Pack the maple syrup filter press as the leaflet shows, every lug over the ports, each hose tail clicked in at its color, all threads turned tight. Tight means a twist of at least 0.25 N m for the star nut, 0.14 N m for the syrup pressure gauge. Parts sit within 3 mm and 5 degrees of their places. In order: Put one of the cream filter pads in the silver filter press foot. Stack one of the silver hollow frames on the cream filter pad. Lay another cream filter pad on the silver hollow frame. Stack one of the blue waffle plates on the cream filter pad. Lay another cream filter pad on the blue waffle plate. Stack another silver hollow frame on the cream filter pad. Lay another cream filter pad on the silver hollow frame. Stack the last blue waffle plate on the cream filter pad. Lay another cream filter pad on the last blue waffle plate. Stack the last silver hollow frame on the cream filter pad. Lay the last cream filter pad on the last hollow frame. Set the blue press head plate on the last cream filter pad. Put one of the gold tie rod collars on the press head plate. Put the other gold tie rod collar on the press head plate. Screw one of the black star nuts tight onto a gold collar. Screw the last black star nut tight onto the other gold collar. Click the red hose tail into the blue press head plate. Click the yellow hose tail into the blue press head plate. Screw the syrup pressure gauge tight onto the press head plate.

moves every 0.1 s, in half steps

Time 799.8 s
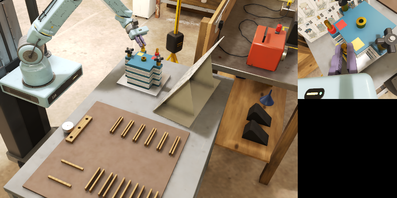C542 R502697575551550430420500441011e435615567

R502510499
R499514498
R501520497499500503500
R501526497
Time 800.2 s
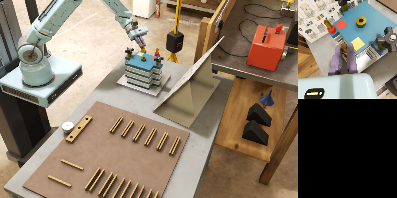C542 R502698575552548430419501441011e436616568

R501530497
R501530497
hold
hold
hold
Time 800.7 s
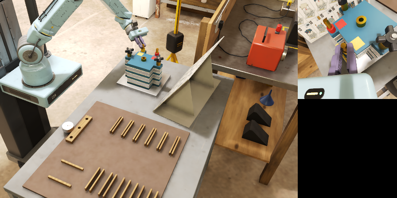C542 R502698575552548429419501441011e436616569

R501514497
R501504497
R501498497
R501496497
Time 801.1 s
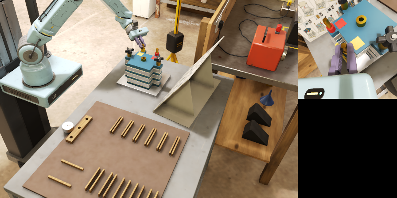C542 R502698575551550430420499441011e436616568

hold
R501494497
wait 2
R501494497500502500540
R501494497500502500540
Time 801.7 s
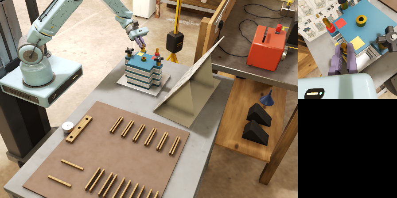C542 R502698575551551430419499441011e436616568

R501496497499500498540
R501500502499500498540
R501500502500500500532
R500500500
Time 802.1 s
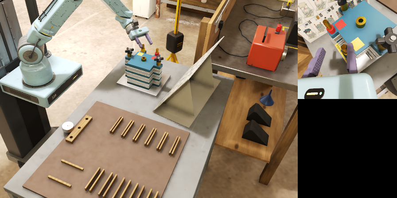C542 R502698575551550430419500441059e435615568

hold
hold
R492490510
R474474526
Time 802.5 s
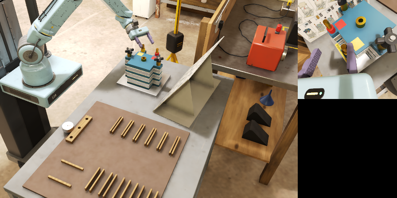C542 R502697575551550430419499441063e435615568

R455462530502504499500
R443458519505510497500
R429458499508520495500
R407458480514530492500
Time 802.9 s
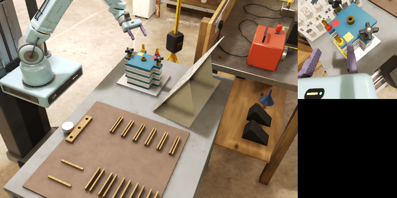C542 R489688579547552428415504448063e426608569

R402466460519540488500
R407480442523548488500e449462456
R428500430523550488500
R446516421523550488500
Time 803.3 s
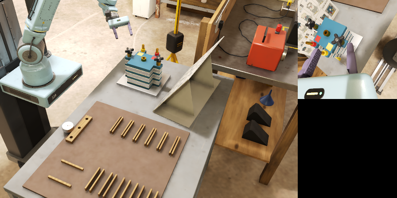C542 R470684568527560425404518480063e414599560

R457526416524550490500
R465530413524550490500
R467534410525552487500
R467536410525550487500
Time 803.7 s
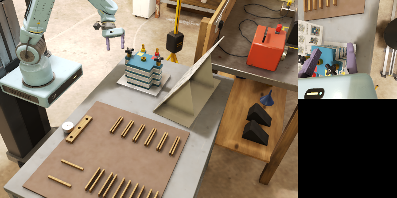C542 R461690548505572431406527521063e410597551

R467536412523548488500
R465538409525548487500
R464538405527548486500
R462540401527548486500
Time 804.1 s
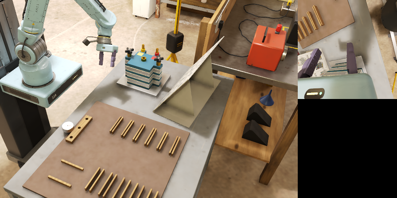C542 R454699528490584447424528559063e406595541

R462540401524546485500
R460542398525548484500
R456544400525546484500
R455544401524546482500
